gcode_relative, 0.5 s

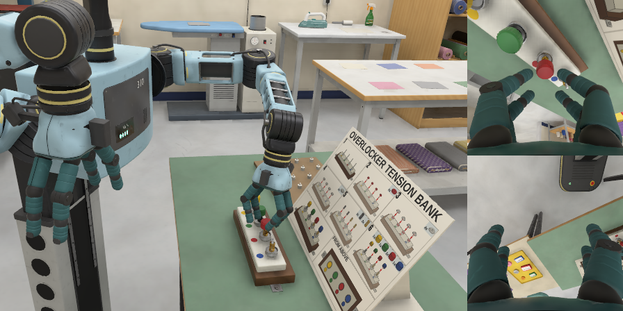R 260 -398 348, 0 0 -100, 0 100 0, 112, tips 19 -66 131, 19 66 131, -19 66 131, -19 -66 131. L 442 -4 110, -7 -24 -97, 95 -31 0, 33, tips 19 24 131, 19 -25 131, -19 -24 131, -19 24 131. Base. Camera 578 -807 660, -23 87 -44, 96 28 5

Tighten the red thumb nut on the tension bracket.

T2 G91 G1 X15.1 Y8.7 Z-5.0 A-0.1 B-0.1 C64.1 S32.6
